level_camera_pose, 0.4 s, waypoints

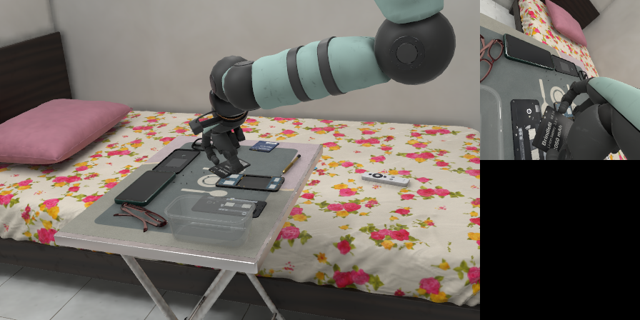R -51 424 998, 18 98 9, -45 0 89, 32, tips 16 14 111, 24 78 112, 5 44 66, -12 42 58, -28 40 53. Base. Camera 521, -2 38 93, 100 6 0
R487606499518598509455500589032t500500500i500500500m500500500r500500500l500500500 B500500500

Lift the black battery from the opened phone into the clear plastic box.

R481606482518595524419500558017t501504499i500496499
